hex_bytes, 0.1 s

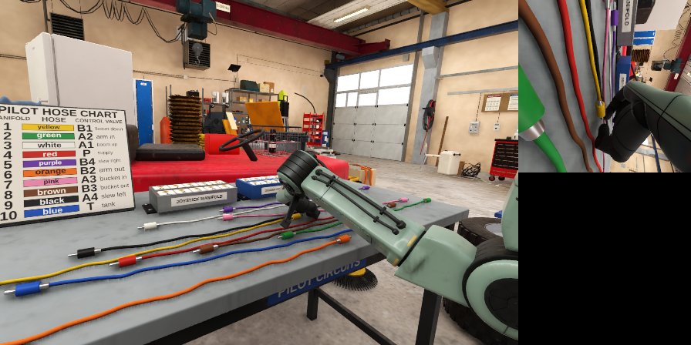R 150 241 714, 64 61 46, -57 -3 82, 3, tips 23 40 128, 24 71 130, 8 52 89, -13 49 79. Camera 1100, 1 18 98, 100 -4 0

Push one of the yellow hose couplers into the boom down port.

80483D7FF800800800F8C800800800800800800800800800800800800
